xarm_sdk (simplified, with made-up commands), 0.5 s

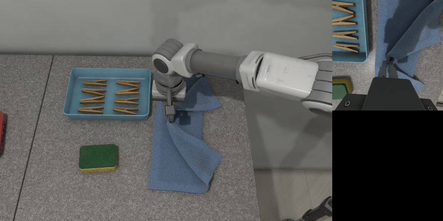R 280 -607 43, 0 0 -100, -67 75 0, 6. Camera 669 -232 884, -39 -39 -83, -71 70 1
arm.set_servo_cartesian([279.7, -606.7, 42.9, 179.8, 0.0, -138.2])
arm.set_gripper_position(59)

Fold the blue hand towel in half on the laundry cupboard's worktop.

arm.set_servo_cartesian([285.0, -612.5, 30.1, 180.3, 0.0, -138.2])
arm.set_gripper_position(74)
